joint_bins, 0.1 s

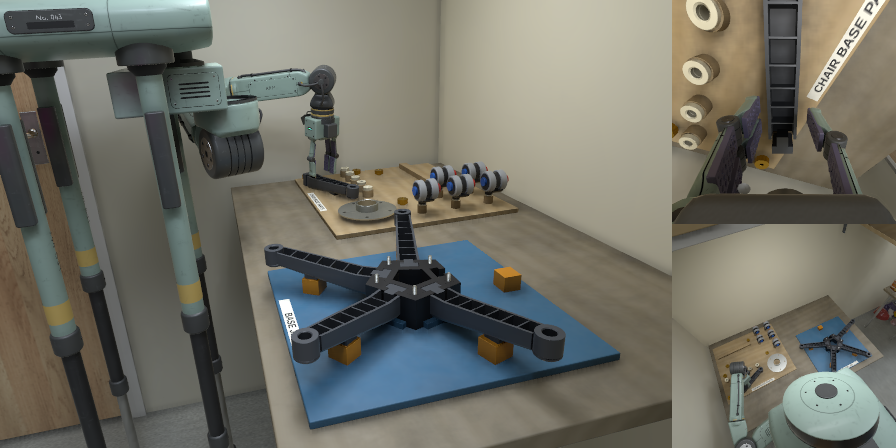R joints -108 101 76 127 -102 -99 46, 482 278 79, -6 12 -99, -91 -41 0, 50. Torso joints 594. Base. Camera 181 -1066 419, 23 91 -35, 96 -26 -6

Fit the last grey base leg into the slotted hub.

128 127 129 128 129 128 128 105 128 128 128 128
